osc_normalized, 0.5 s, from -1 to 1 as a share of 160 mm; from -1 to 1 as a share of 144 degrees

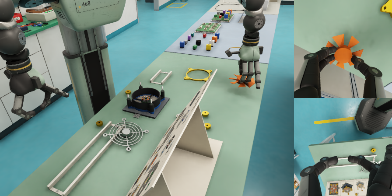R 365 -385 163, -1 0 -100, -39 92 0, 22, tips 0 -21 129, 23 102 129, 0 19 131, -23 101 131. L 590 392 68, 0 -1 -100, -80 60 -1, 39, tips 0 29 145, 23 -24 146, 0 -27 147, -23 -85 142. Base. Camera 1059 -462 573, -68 49 -54, 62 78 -8

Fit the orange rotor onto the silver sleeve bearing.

[0.003, -0.001, 0.002, 0.000, 0.000, 0.000, 0.65, 0.000, 0.000, 0.000, 0.000, 0.000, 0.000, 0.000, 0.000, 0.000, 0.000, 0.000, 0.000, -0.268, -0.505, 0.235, 0.001, -0.002, -0.042, 0.63, 0.000, -0.030, -0.009, 0.000, 0.015, -0.001, 0.000, 0.024, -0.009, 0.000, 0.000, 0.000, 0.000, 0.000, 0.000]
